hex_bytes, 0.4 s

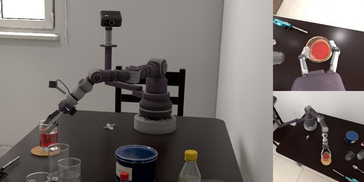R -288 438 1372, -65 71 -28, -39 0 92, 59. Camera 526, 1 22 98, 100 -3 0

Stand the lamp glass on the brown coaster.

7F180580780A8007EE776
